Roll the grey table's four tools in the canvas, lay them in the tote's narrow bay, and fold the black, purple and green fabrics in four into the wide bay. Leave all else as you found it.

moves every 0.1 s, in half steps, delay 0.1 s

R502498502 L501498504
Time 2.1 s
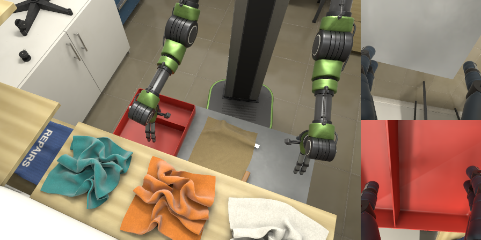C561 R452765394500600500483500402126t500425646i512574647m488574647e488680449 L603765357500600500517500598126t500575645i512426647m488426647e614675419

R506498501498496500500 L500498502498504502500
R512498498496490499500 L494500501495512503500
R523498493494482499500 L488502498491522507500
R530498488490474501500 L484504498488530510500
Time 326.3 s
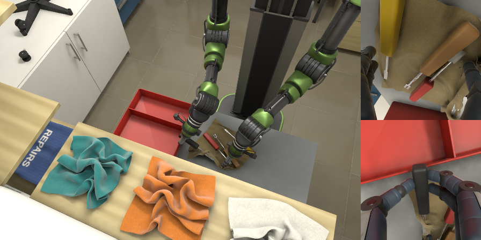C561 R486768380475596510551505586016t500483644i512516646m488516646e523714474 L538785370494595530447523418126t500574645i512427647m488427646e613712426

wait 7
Lt500498502
hold
hold
Lt500498501
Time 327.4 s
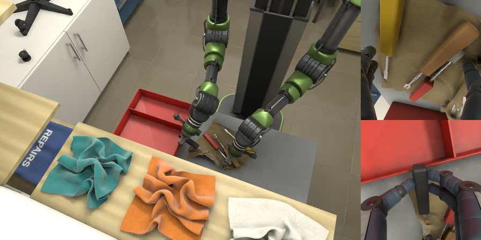C561 R486768380475596510551505586016t500483644i512516646m488516646e523714474 L538785370494595530447522418126t500574646i512427647m488427646e613712426

hold
hold
Lt500498500
hold
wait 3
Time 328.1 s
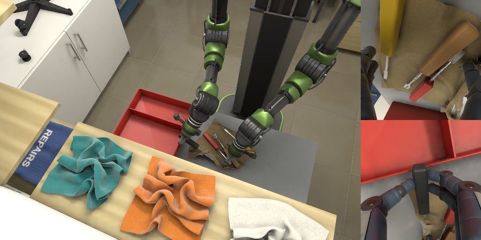C561 R486768380475596510551505586016t500483644i512516646m488516646e523714474 L538785370494595530448522418126t500574645i512427647m488427646e613712426

hold
hold
Ri500481492m500480491
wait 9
R500498502
R497496504500498502500
R495496503
R493494505
R491494505502500502500
R491494507
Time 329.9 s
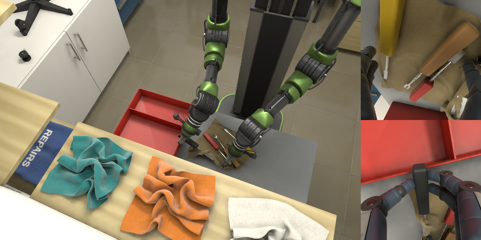C561 R486767380474596510550505586016t500483644i512516646m488516646e523714475 L538785370494595530447522418126t500574645i512427647m488427646e613712426

R491494507
R491492507502498502500
R491492507
R489492506
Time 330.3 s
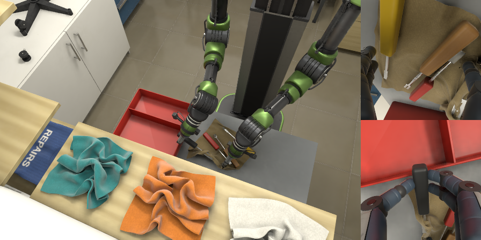C561 R484767381473596510550505586016t500483644i512516646m488516646e523714475 L538785370494595530447522418126t500574645i512427647m488427646e613712426

R491494507
R491494507500500502500
hold
R495496503
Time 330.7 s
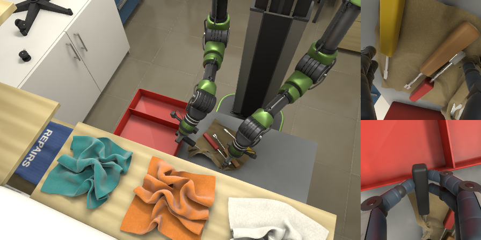C561 R482766382472595511550505587016t500483644i512516646m488516646e523714476 L538785370494595530448523418126t500574645i512427647m488427646e613712426

hold
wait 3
Lt500497502
hold
hold
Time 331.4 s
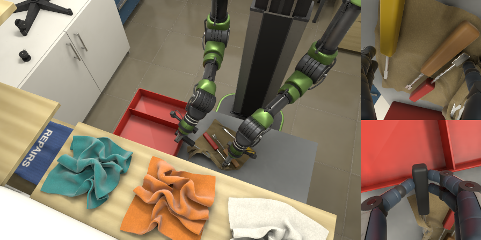C561 R482766382472595511550505587016t500483644i512516646m488516646e524714476 L538785370494595530447522418126t500574645i512427647m488427646e613712426

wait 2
R497496504 Lt500498501
R495496505 Lt500498500
R491494509
R486492510500502502500
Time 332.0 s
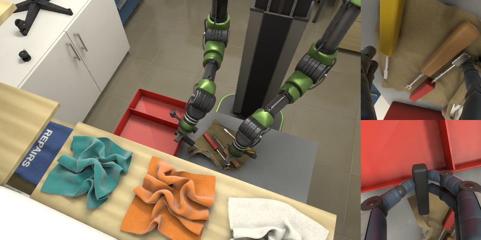C561 R482765382472595511550505587016t500483644i512516646m488516646e524714476 L538785370494595530447522418126t500574646i512427647m488427646e613712426

R484490512
R484490512500504502500
R486490510
R486490510
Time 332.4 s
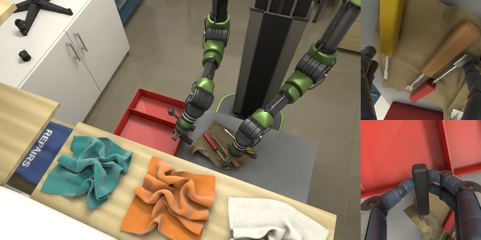C561 R479764384471595511551506586016t500483644i512516646m488516646e524714477 L538785370494595530447523418126t500574645i512427647m488427646e613712426

R486490510500502500500
R484490510500504500500
R484490510
R487492508498502500500
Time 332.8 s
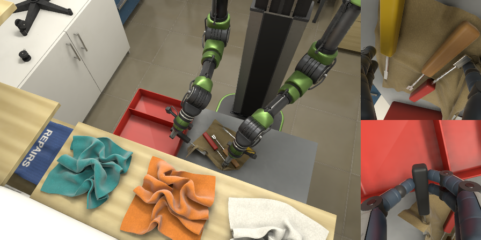C561 R477763385471595511553506585016t500483644i512516646m488516646e524714477 L538785370494595530447523418126t500574645i512427647m488427646e613712426

R489492506498502502500
R491492507
Lt500497502
hold
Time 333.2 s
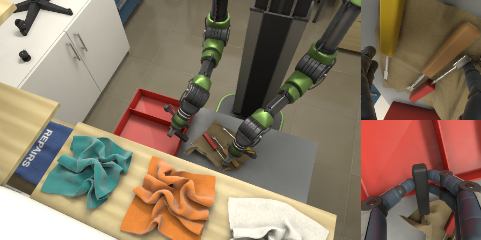C561 R475762386471595511553507584016t500483644i512516646m488516646e524714478 L538785370494595530448523418126t500574645i512427647m488427646e613712426

hold
hold
hold
hold
Lt500498501
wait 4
Lt500498500
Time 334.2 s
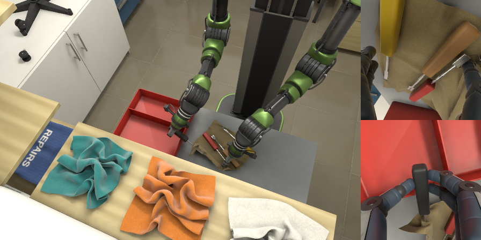C561 R475762386471595511553507584016t500483644i512516646m488516646e524714478 L538785370494595530447522418126t500574646i512427647m488427646e613712426

hold
hold
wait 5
R495498503
R493496505500502500500 Lt500497502
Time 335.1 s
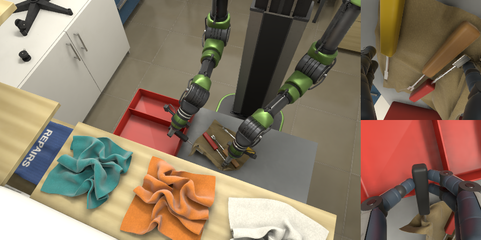C561 R475762386471595511553507584016t500483644i512516646m488516646e524714478 L538785370494595530447523418126t500574645i512427647m488427646e613712426

R489494506
R489494508
R487494508498502498500
R486494510
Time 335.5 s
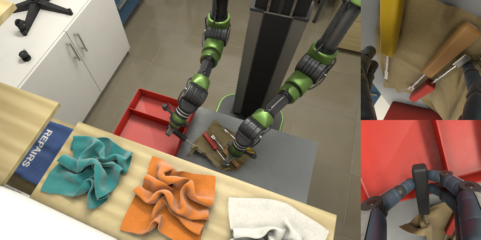C561 R473762387471595511554507584016t500483644i512516646m488516646e524714478 L538785370494595530448522418126t500574646i512427647m488427646e613712426

R486494510
R489494508500502500500
R487494508
R487494508498502500500
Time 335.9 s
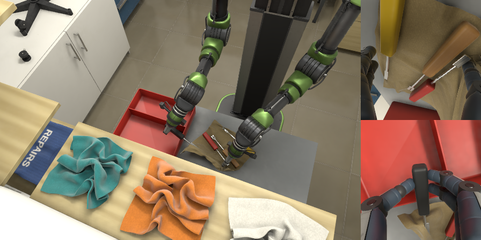C561 R471761389472595511555507583016t500483644i512516646m488516646e524714479 L538785370494595530448522418126t500574646i512427647m488427646e613712426

R487494508498502500500
R489494508
R489494508500502500500
Lt500497501
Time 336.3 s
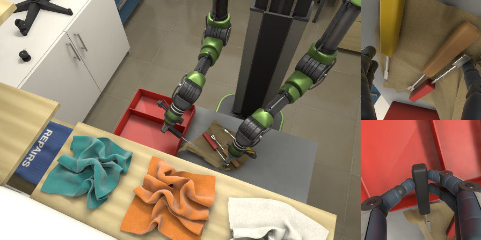C561 R468760390472596510556507583016t500483644i512516646m488516646e524714479 L538785370494595530448522418126t500574646i512427647m488427646e613712426

R495496503
hold
Lt500498500
R500498502498502500500
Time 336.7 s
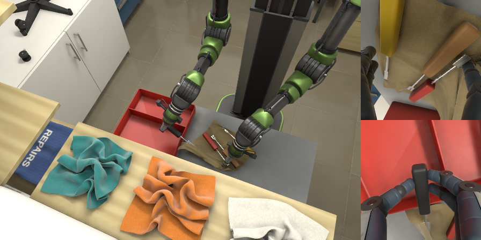C561 R467760391473596511556507583016t500483644i512516646m488517646e524714479 L538785370494595530448522418126t500574646i512427647m488427646e613712426

hold
Lt500497501
R500496500
Lt500497502
Ri500482493
hold
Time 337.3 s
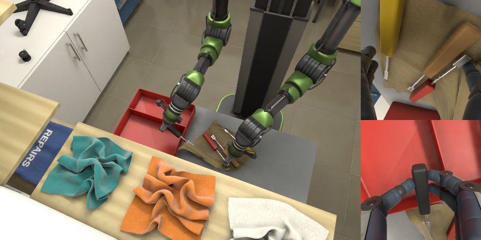C561 R467760391473596510556507582016t500483644i512516646m488517646e524714480 L538785370494595530448523418126t500574645i512427647m488427646e613712426

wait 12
Lt500497502
hold
hold
hold
Lt500497501
hold
hold
Lt500497500
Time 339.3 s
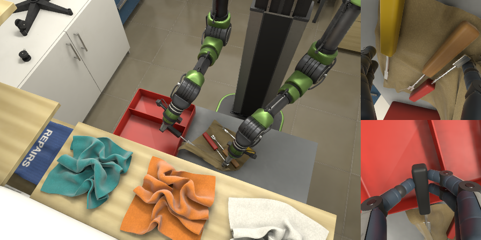C561 R467760391473596510556507582016t500483644i512516646m488517646e524714480 L538785370494595530448522418126t500574646i512427647m488427646e613712426

hold
hold
hold
hold
Lt500497502
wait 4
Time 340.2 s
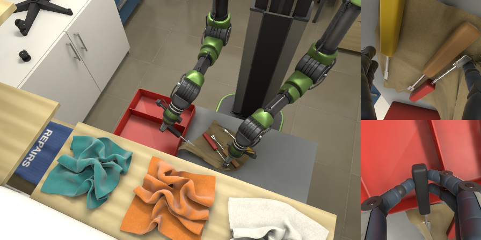C561 R467760391473596510556507582016t500483644i512516646m488517646e524714480 L538785370494595530448522418126t500574645i512427647m488427646e613712426

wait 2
R497496504
R495494505 Lt500496502
R491492509498502500500
R486492510498504500500
R486494510498504498500
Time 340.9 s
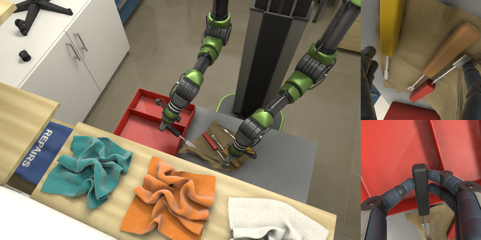C561 R466759392473596510557507582016t500484644i512517646m488516646e524714480 L538785370494595530448522418126t500574646i512427647m488427646e613712426

R488494510498504498500
R488492510498504498500
R488492510 Lt500497501
R488492510498504500500
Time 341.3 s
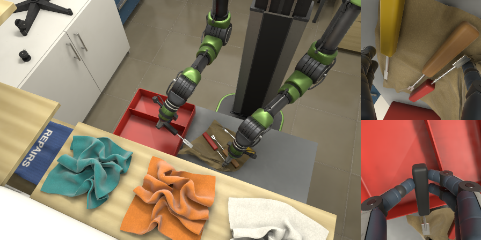C561 R464758394475596510559507580016t500484644i512517646m488516646e525714480 L538785370494595530448522418126t500574646i512427647m488427646e613712426

R488492510
R491494509498504498500
R493496507
hold
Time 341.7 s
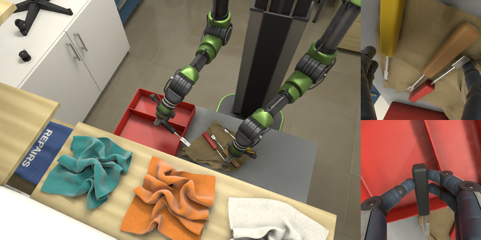C561 R461757395476597509561508579016t500484644i512517646m488516646e525714481 L538785370494595530448522418126t500574646i512427647m488427646e613712426

R500498502
hold
Lt500497501
hold
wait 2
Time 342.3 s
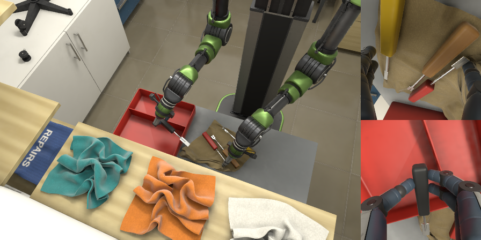C561 R461757396476597509561508579016t500484644i512517646m488516646e525714481 L538785370494595530448522418126t500574645i512427647m488427646e613712426

hold
R504498501
hold
hold
R502498500
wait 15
Lt500497502
Lt500496501i500501500m500502500
R506498489 L508506503t500494500i500505500m500505500
R510500475498500498500 L508500503t500495500m500505500
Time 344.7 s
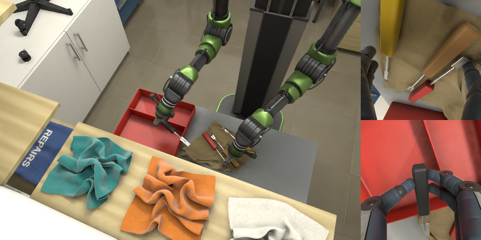C561 R461757396476597509561508579016t500484644i512517646m488516646e525714481 L538785370494595530448522418126t500574646i512427647m488427647e613712426

R515500454497500493500 L504488501t500494501i500504500m500504500
R519500438497500492500 L502476498t500494502i500503501m500504501
R522500431496500489500 L501464496t500498501i500500499m500501500
R525502427496500489500 L501460496t500496501i500502501m500503501
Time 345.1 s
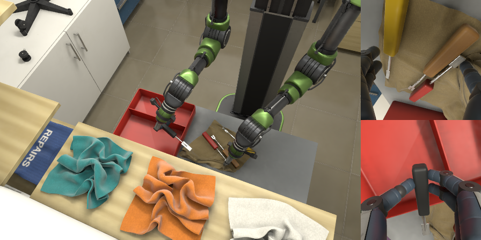C561 R463758389479597508561507579016t500484644i512517646m488516646e523714476 L539783370496595532449525418119t500569646i512433647m488433647e612712425

R527504427496498489500 L503462494t500491502i500506502m500507502
R527506425496498489500 L507464493498500500500t500488502i500509502m500509502
R531510428496496489500 L510466487496498501500t500503499i500499499m500498499
R532518432496494489500 L516470486493498503500m500494498
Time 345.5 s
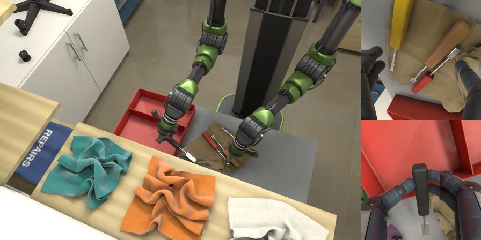C561 R467759375485599506561504579016t500484644i512517646m488516646e519713466 L539776368496595532449525418105t500561648i512438649m488439648e612711425

R538524437495492491500 L519474481493496503500
R539528439495490491500 L521478479492496503500
R541530439495488491500 L524480477489496504500
R539532441498488490500 L523482479489496504500
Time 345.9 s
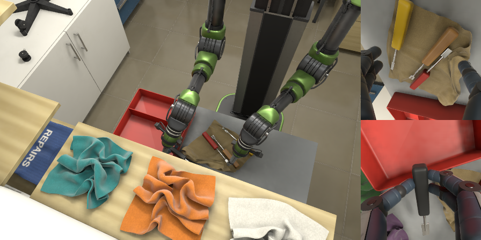C561 R473763363491600503558503582016t500484644i512517646m488516646e517711457 L542772365494596528450521416117t500567646i512434647m488433647e614712426

R539532441498488490500 L524482477489494504500i500499500
R539532441496490489500 L526482478489494504500
R534540446495490491500 L526484478489494504500
R528550458497492493500 L524484477489496504500
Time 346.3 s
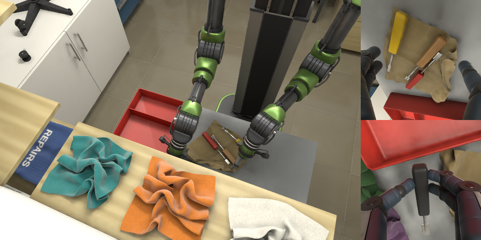C561 R480769352497600502552500585016t500484644i512517646m488516646e515708449 L546769360490597521453514413118t500568646i512433647m488433647e617713428

R520552475 L521484479490496502500
R510544487498498498500 L516488484492498503500
R505528497 L511492492496498501500
R502512502
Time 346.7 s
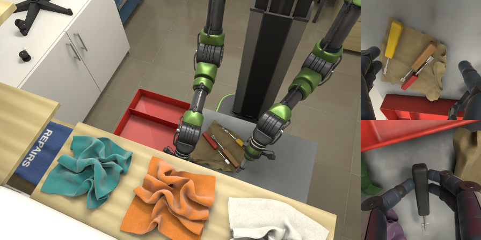C561 R484778346500600501549500587016t500484644i512517646m488516646e515706443 L549766356488598515455508411118t500568646i512433647m488433647e620713430

hold
L500498502
hold
hold
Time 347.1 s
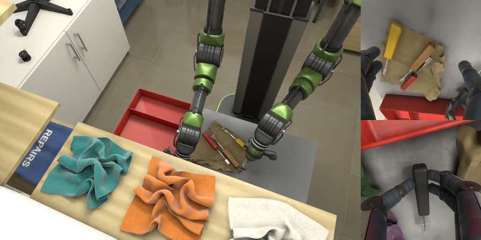C561 R484780346500600500549500587016t500484644i512517646m488516646e515706443 L550766356487598514455507411118t500568646i512433647m488433647e620713430

hold
hold
R500498502
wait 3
R500502502
R500508502
R502516502
R502522502
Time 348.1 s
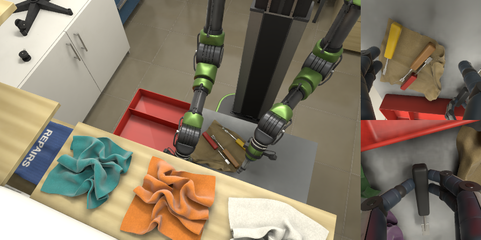C561 R484780346500600500549500587016t500484644i512517646m488516646e514706443 L550766356487598514455507411118t500568646i512433647m488433647e620713430

R502524502
R500524502
R500520502
R502514502
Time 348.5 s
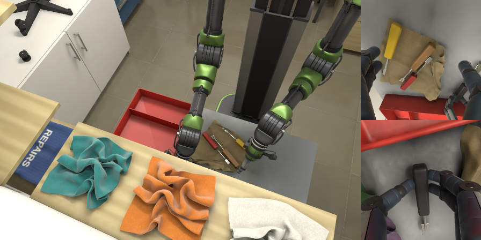C561 R484785346500600500549500587016t500484644i512517646m488516646e514705442 L550766356487598514455507411118t500568646i512433647m488433647e620713430

R502506500
hold
hold
hold
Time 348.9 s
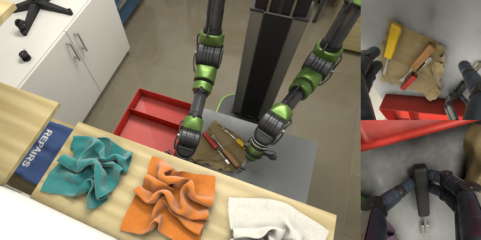C561 R484787346500600500549500587016t500484644i512517646m488516646e514705441 L550766356487598514455507411118t500568646i512433647m488433647e620713430

Rt500512495i500490497m500489496
Rt500501500i500499500m500499500
Rt500498500i500501500m500501500
Rt500497500i500503500m500503500
Rt500497500i500504500m500504500
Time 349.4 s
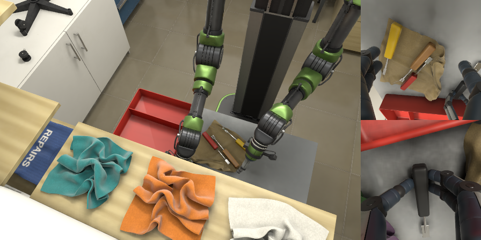C561 R484787346500600500549500587020t500481645i512518647m488518647e514705441 L550766356487598514455507411118t500568646i512433647m488433647e620713430

Rt500492500i500509500m500509500
Rt500491501
hold
Rm500503500
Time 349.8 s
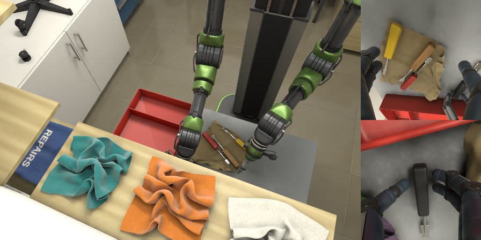C561 R484787346500600500549500587035t500473645i512526647m488526647e514705441 L550766356487598514455507411118t500568646i512433647m488433647e620713430

hold
Rm500501500
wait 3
R500492502
R500480502
R501462506
